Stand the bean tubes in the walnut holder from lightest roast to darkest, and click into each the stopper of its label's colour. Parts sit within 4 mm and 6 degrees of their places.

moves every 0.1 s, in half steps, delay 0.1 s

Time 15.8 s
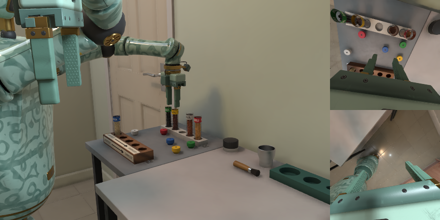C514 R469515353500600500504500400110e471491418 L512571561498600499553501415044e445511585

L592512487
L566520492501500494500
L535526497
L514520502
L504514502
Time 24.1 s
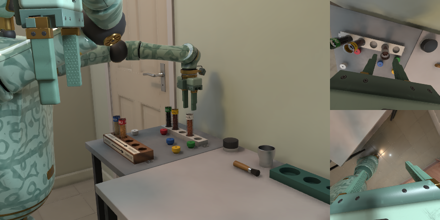C514 R469515353500600500504500400110e471491418 L526577570499600500553500415044e455515577

R499500498 L499504498
hold
L498500501
hold
hold
L498508501
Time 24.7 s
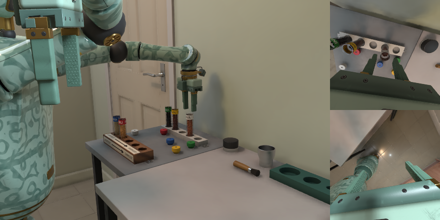C514 R469515353500600500504500400110e471491418 L526578570500600500553500415044e455516577

L497518500
L497534500
L500544500
L500534500
L500518500500502500482
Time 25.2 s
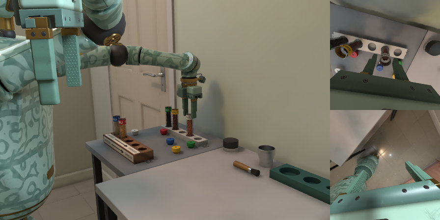C514 R469515353500600500504500400110e471491418 L526587570500600500553500415044e455519577

L497508500
hold
hold
L500500500
L500494500498500501494
L500484500
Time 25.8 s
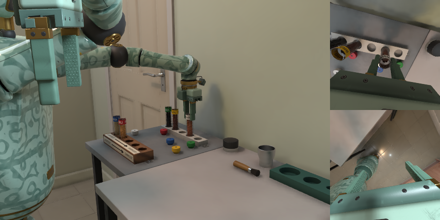C514 R469515353500600500504500400110e471491418 L526588570500600500552500415030e455521577

L497460500
L493438498e490464507
L473432490
L450436482
L424454474
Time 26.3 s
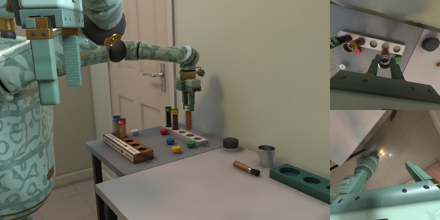C514 R469515353500600500504500400110e471491418 L524577569500600499552500415030e452514579

L408474468
L402490465
L400498462
L398500463
L398500463
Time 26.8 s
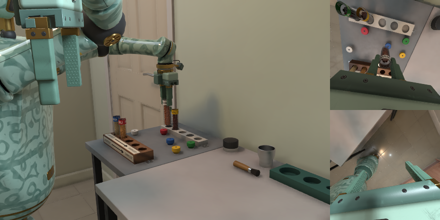C514 R469515353500600500504500400110e471491418 L497570559500600500552500415030e431511594

L400500464
L400502464
L405508465
L418514469
L443522480
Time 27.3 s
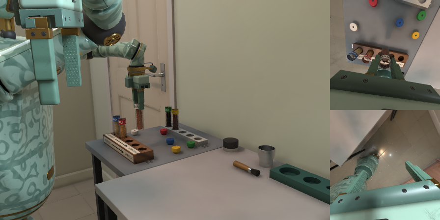C514 R469515353500600500504500400110e471491418 L473571550500600500552500415030e419514599

L469526488
L488522494
L496514498
L497506500
L498502501
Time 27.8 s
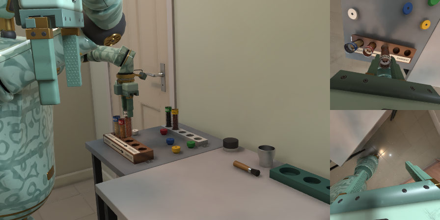C514 R469515353500600500504500400110e471491418 L465576547499600499552500415030e416517600

hold
L500500500
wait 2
L498502501
L498508501
L498520501
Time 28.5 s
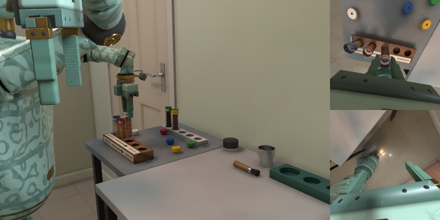C514 R469515353500600500504500400110e471491418 L465577547499600499552500415030e416517600

L498532501
L500538500
L500538500
L500526500
L498512501e503498498
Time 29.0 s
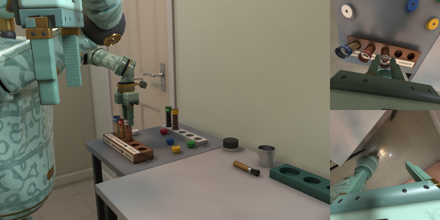C514 R469515353500600500504500400110e471491418 L465586548499600499552500415030e417519600

Le502494499
L500500500
hold
hold
L499498498500500500514
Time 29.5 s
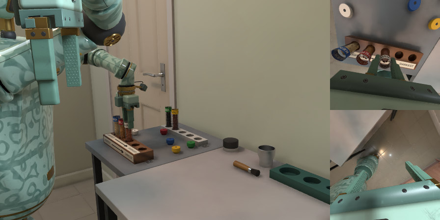C514 R469515353500600500504500400110e471491418 L465587548498600499552500415030e417519600

L499496498
L500490500
L500482500
L498464501
L502446503
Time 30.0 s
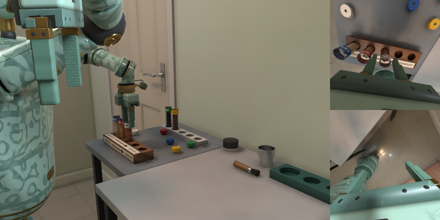C514 R469515353500600500504500400110e471491418 L465585548498600499552500415044e417518600

L519444519
L538452539500498500500
L557468555
L568482566
L575492572
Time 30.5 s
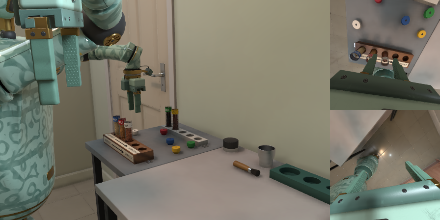C514 R469515353500600500504500400110e471491418 L473573555499600499553500415044e416515600

L575498572
L573500573
L573500573
L576502573e549486479
L575504572e556490474
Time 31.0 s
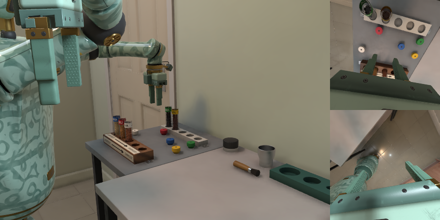C514 R469515353500600500504500400110e471491418 L493572575498600498553500415044e425514597

L570506568
L561514560
L542520541
L521526522503500498500
L509522509
